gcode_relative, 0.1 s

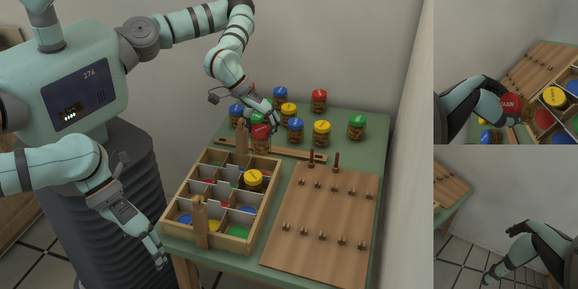R 509 -170 1037, -1 0 -100, 100 0 -1, 81, tips 13 -10 103, 18 89 104, 3 90 105. L 444 278 1003, 0 0 -100, -94 -35 0, 41, tips 13 -11 104, 19 -64 105, 3 -65 105. Base. Camera 949 -384 1624, -56 55 -62, 75 66 -9

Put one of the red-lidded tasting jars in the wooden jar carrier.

T2 G91 G1 X-0.7 Y-1.0 Z-1.9 A0.0 B0.0 C0.0 S26.5
